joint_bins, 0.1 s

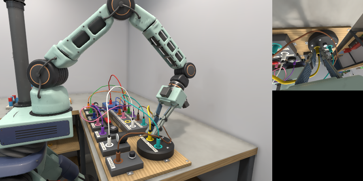R joints 28 44 16 93 151 -83 -15, 372 -203 60, -62 -17 -77, 28 -96 -1, 14. Torso joints 301. Base. Camera 86 -690 309, 40 90 -17, 92 -40 1

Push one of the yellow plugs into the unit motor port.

128 128 128 128 128 128 128 51 128 128 128 128
